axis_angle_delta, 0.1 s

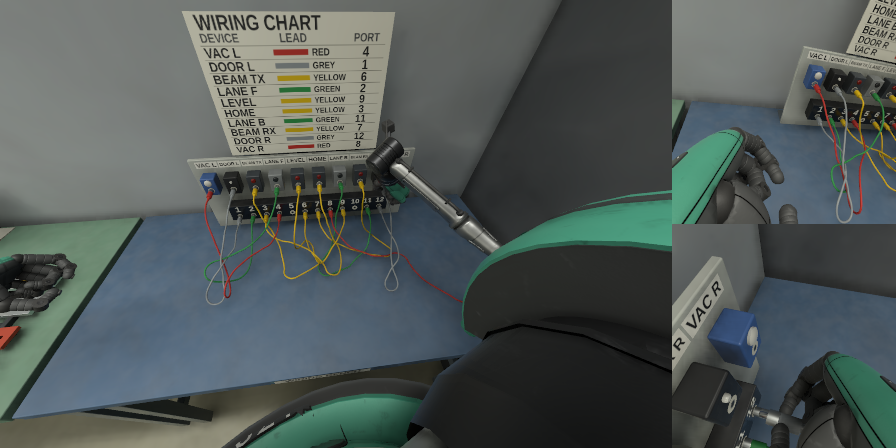R 494 -424 173, 58 3 -82, -38 -87 -31, 2, tips 18 33 107, 19 54 109, 7 45 62, -10 43 56, -22 42 51. L 481 289 224, -22 -73 -65, -97 24 5, 11, tips 18 -28 106, 17 -65 108, 6 -43 74, -10 -40 66, -21 -39 60. Base. Head -28 45. Camera 79 -38 595, 61 -33 -72, -47 -88 1

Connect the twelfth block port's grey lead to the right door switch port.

right position: 1.4 -0.6 0.1; rotation: -0.52 -0.66 -0.54 0.8; gripper: 0.0; thumb: 0.2 1.8 -1.2; index: 0.5 -2.1 -1.6; middle: 0.0 0.0 0.0; ring: 0.0 0.0 0.0; little: 0.0 0.0 0.0
left position: 0.0 0.0 0.0; gripper: 1.2; thumb: 0.0 0.1 0.1; index: 0.0 0.0 0.0; middle: 0.0 0.0 0.0; ring: 0.0 0.0 -0.1; little: 0.0 0.0 0.0
base: 0.0 0.0 0.0
head: 0.2 0.0
